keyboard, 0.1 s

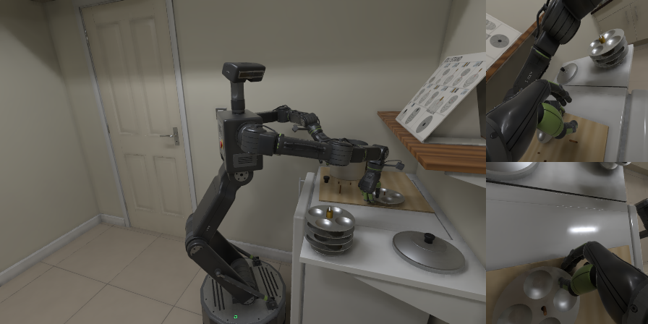R 593 569 1018, 41 88 25, -76 48 -43, 16, tips 15 31 124, 23 62 125, 6 63 125, -10 40 66, -21 39 60. L 368 399 1079, 10 98 -16, -40 19 90, 38, tips 15 -20 124, 24 -73 125, 7 -74 125, -10 -40 66, -21 -40 59. Base. Camera 1450, -1 34 94, 100 4 0

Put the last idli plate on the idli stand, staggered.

R> d1 w1 x1
